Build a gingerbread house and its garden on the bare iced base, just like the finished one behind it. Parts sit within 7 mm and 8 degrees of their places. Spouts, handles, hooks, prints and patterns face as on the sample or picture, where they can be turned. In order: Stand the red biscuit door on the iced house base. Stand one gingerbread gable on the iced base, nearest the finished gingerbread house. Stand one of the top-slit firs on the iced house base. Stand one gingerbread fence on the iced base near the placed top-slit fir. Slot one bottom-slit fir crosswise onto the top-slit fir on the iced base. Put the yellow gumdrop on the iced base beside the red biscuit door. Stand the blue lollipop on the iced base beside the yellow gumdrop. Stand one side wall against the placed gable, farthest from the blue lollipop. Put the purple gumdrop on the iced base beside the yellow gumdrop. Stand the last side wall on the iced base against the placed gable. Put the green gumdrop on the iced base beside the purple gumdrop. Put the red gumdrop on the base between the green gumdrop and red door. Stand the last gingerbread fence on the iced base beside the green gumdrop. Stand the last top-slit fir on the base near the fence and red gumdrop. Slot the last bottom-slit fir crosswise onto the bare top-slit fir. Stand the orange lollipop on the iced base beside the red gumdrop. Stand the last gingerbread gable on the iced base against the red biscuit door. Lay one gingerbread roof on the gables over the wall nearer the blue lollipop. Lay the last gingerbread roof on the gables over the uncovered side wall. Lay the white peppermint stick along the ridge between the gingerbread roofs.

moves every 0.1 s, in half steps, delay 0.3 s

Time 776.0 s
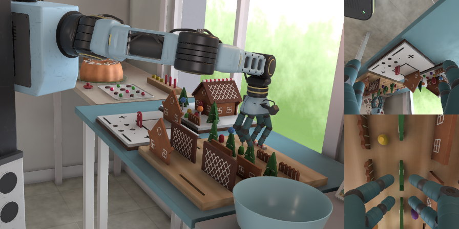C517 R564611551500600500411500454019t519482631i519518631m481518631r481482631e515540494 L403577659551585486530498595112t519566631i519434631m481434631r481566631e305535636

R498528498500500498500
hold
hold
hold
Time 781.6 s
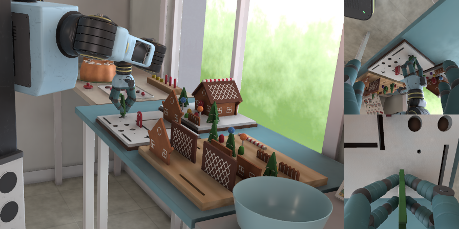C517 R459621655500600500411500454002t519492631i519510631m481509630r481491630e485558583 L403577659551585486530498595112t519566631i519434631m481434631r481566631e305535636

hold
R504498496t500509496i500485493m500490495r500509496
hold
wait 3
R502502496500496502500
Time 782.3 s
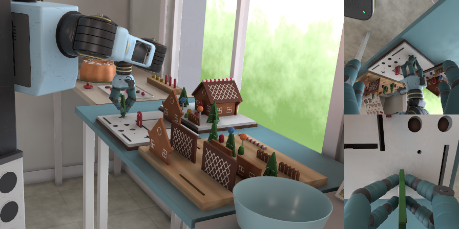C517 R460621655500600500411500454002t519492631i519509631m481509630r481490630e486558583 L403577659551585486530498595112t519566631i519434631m481434631r481566631e304535636

R502504496498494502500
R502508496498494502500
R500508498
R500510498
R500512498
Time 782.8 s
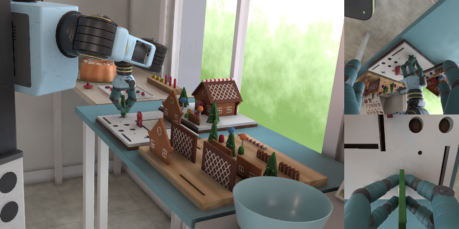C517 R460621655500600500412500453002t519492631i519509631m481509630r481490630e486558583 L403577659551585486530498595112t519566631i519434631m481434631r481566631e304535636

R500512496
R502512496
hold
hold
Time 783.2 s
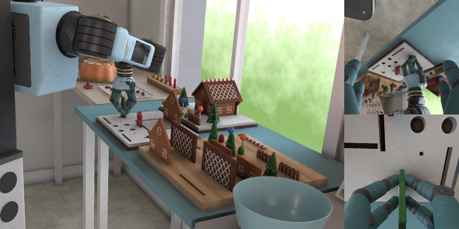C517 R460623655499600499413499452002t519492631i519509631m481509630r481490630e485559583 L403577659551585486530498595112t519566631i519434631m481434631r481566631e304535636

R500500498
hold
hold
Rt500507497i500488494m500493497r500507497
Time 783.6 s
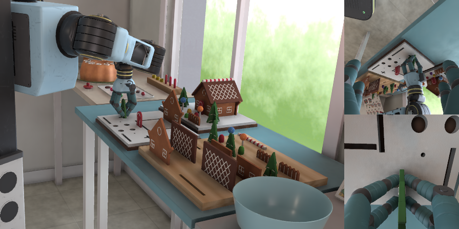C517 R460625655499600499412499452002t519492631i519509631m481509630r481490630e485559583 L403577659551585486530498595112t519566631i519434631m481434631r481566631e304535636

Rt500502499i500496498m500498499r500502499
Rt500499500i500501500m500501500r500499500
Rt500497500i500503500m500503500r500497500
Rt500495500i500505500m500505500r500495500
Rt500491500i500508500m500508500r500492500
Rt500493500i500506500m500506500r500494500
Rt500496500
R500494496i500501500
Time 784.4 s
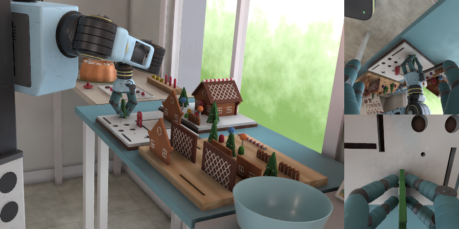C517 R460625655499600499413499452010t519488631i519513631m481513630r481487631e484559583 L403577659551585486530498595112t519566631i519434631m481434631r481566631e304535636

R500472496
R502444496
R506408494
R513388487
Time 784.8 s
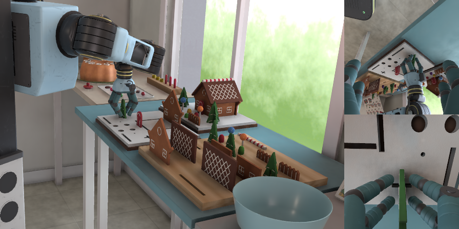C517 R460625655499600499413499452020t519482631i519518631m481518630r481482631e484559583 L403577659551585486530498595112t519566631i519434631m481434631r481566631e304535636

R536390469
R564410447
R591444427
R604472416
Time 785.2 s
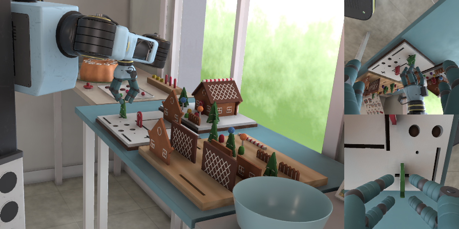C517 R461610654499600500413499452020t519482631i519518631m481518630r481482631e488554583 L403577659551585486530498595112t519566631i519434631m481434631r481566631e304535636

R610492410
R610500410498502500500
R610502408
R612502410
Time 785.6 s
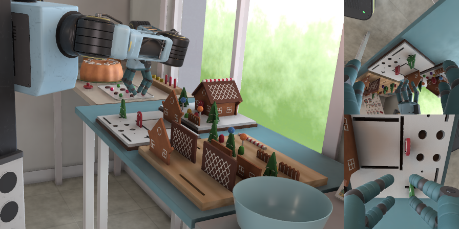C517 R476600643499600500413500451020t519482631i519518631m481518630r481482631e502550573 L403577659551585486530498595112t519566631i519434631m481434631r481566631e304535636

R612502410
R612504410
R610502410
R610502410500502500500
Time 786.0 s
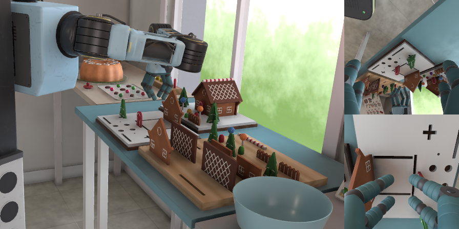C517 R494600628499600500412499452020t519482631i519518631m481518630r481482631e514550556 L403577659551585486530498595112t519566631i519434631m481434631r481566631e304535636

R610502410
R610502410
R610502412
R608500412
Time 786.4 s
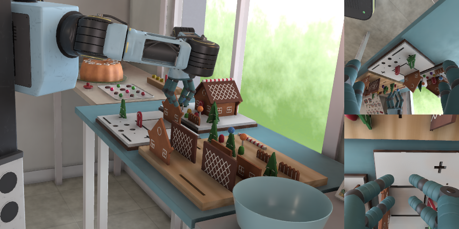C517 R513601613499600500412499453020t519482631i519518631m481518630r481482631e520549538 L403577659551585486530498595112t519566631i519434631m481434631r481566631e304535636

R608502412498502498500
R608500412
R608500412
R608500412
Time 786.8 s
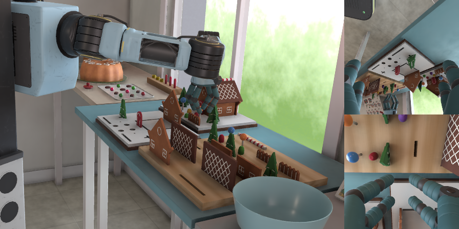C517 R532601598499600500412499453020t519482631i519518631m481518630r481482631e522547523 L403577659551585486530498595112t519566631i519434631m481434631r481566631e304535636

R608502412
R606502412500502498500
R606506414
R604514414e497494492
